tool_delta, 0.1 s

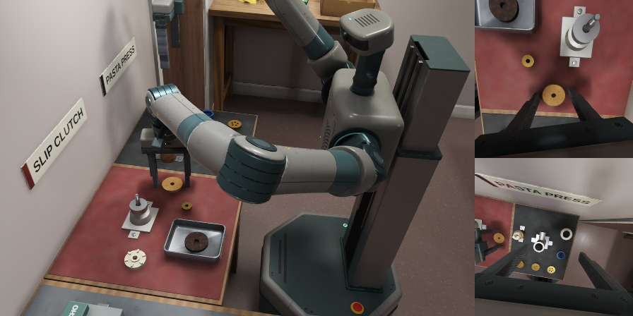R -177 518 1095, 0 100 0, 10 0 100, 128. L -152 756 801, 0 100 0, -100 0 -6, 74. Base. Camera 770, 2 64 77, 100 -4 0

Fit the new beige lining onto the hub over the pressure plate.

R500500500500500500500 L500500500500500500472 B500500500
